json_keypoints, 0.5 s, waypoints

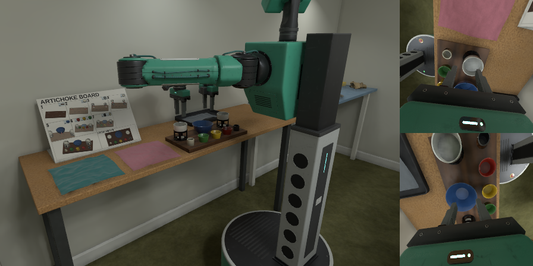R 434 104 166, 0 0 -100, -100 1 0, 46. L 431 293 168, 0 -1 -100, 100 1 0, 46. Base. Camera -591 1005 523, 72 -59 -35, -64 -77 -1
{"right": {"points": [433.8, 104.7, 285.9, 467.1, 103.8, 166.0, 401.1, 104.7, 165.8]}, "left": {"points": [430.7, 293.7, 288.3, 463.9, 293.2, 168.4, 398.0, 292.9, 168.3]}, "base": [0.0, 0.0, 0.000]}

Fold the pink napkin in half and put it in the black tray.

{"right": {"points": [433.8, 105.3, 285.9, 467.2, 104.4, 166.0, 401.2, 105.3, 165.8]}, "left": {"points": [430.7, 294.1, 288.2, 463.9, 293.5, 168.3, 398.0, 293.2, 168.2]}, "base": [0.2, 145.3, -0.004]}
